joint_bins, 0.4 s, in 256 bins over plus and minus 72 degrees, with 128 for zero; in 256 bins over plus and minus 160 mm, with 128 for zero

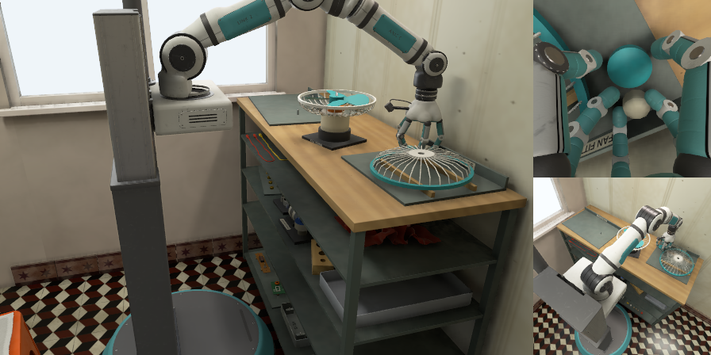R joints 11 57 66 0 57 -13, 726 -132 928, 0 0 -100, 100 3 0, 59, tips 0 -45 147, 54 -18 147, 22 26 148, -22 25 148, -10 -3 147. Torso joints 742. Base. Camera -49 -1188 1359, 25 88 -40, 96 -27 0

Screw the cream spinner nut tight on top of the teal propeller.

128 124 128 128 131 128 70 128 128 128 128 128 128 128 128 128 128 128 128 128 128 128 128 128 128 128
